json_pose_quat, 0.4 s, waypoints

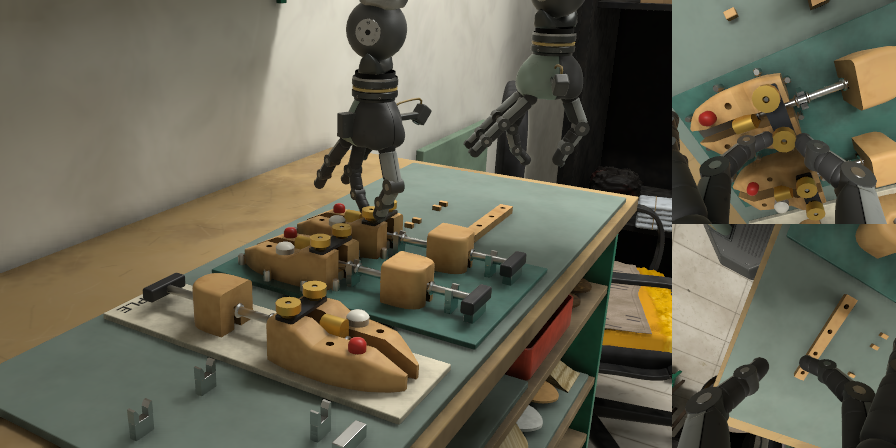R 379 -283 1036, 0 0 -100, 85 52 0, 31, tips 0 -25 145, 23 102 130, 0 23 146, -23 103 129. L 540 -64 990, 0 0 -100, -91 43 0, 20, tips 0 20 145, 23 -100 131, 0 -18 147, -23 -100 131. Base. Camera 52 790 1320, 51 -79 -34, -84 -54 1
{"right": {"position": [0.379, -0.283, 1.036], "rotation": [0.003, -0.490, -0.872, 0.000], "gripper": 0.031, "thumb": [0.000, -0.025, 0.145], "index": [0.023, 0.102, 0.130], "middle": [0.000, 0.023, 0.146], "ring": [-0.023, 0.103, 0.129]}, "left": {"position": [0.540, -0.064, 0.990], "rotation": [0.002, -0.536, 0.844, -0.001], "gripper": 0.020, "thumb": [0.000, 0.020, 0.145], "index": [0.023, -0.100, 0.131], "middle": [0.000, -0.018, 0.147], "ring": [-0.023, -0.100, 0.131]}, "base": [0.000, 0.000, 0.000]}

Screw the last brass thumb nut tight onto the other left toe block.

{"right": {"position": [0.379, -0.283, 1.037], "middle": [0.000, 0.024, 0.146]}, "left": {"position": [0.540, -0.065, 0.990], "rotation": [0.001, -0.089, 0.996, 0.000], "gripper": 0.005, "thumb": [0.000, 0.008, 0.141], "index": [0.023, -0.089, 0.139], "middle": [0.000, -0.002, 0.140], "ring": [-0.023, -0.090, 0.139]}}
